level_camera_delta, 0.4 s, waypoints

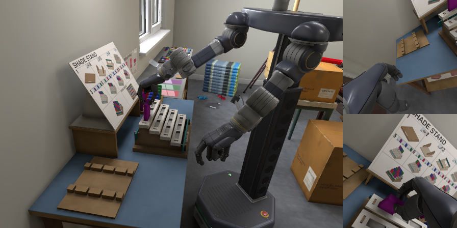R -86 418 883, -9 100 0, -98 -8 16, 12, tips 16 34 124, 23 61 125, 6 61 125, -10 43 56, -22 41 51. L 154 462 567, 0 100 0, 98 0 18, 58, tips 15 -10 124, 24 -84 126, 7 -83 126, -10 -40 66, -21 -39 60. Base. Camera 644, 2 47 88, 100 -5 0

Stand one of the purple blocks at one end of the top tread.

R500500500501500499510t500494500i500507500m500506500r500500500l500500500 L500500500500500500501t500500500i500500500m500500500r500500500l501500500 B500500500
